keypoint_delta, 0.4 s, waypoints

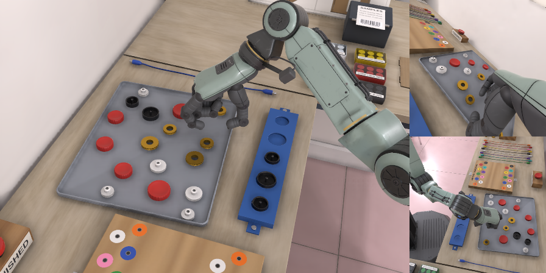R 56 647 704, 2 100 -9, -100 1 -9, 27, tips 22 24 129, 22 88 130, 8 52 89, -14 48 79. Camera 681, 4 69 72, 100 -5 0

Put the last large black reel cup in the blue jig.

R384503548499501508491500530t500500500i500500500m500500500r500500500
